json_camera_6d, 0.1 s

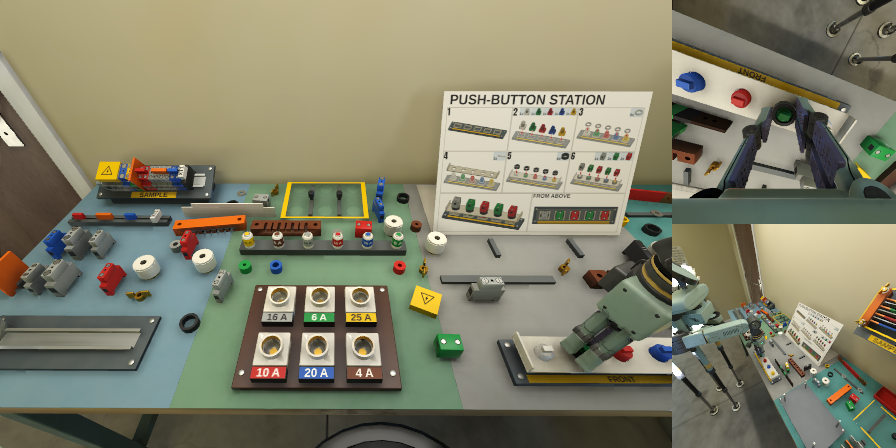R 370 177 429, -1 73 69, -94 22 -25, 30. Base. Camera 484, 0 -73 -69
{"arm": {"position": [0.370, 0.177, 0.429], "rotation": [0.332, 0.650, -0.684, -0.943, 0.222, -0.247], "gripper": 0.030}, "base": [0.000, 0.000, 0.000]}

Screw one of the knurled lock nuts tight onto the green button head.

{"arm": {"position": [0.370, 0.177, 0.430], "rotation": [0.433, 0.621, -0.654, -0.901, 0.293, -0.319], "gripper": 0.020}, "base": [0.000, 0.000, 0.000]}
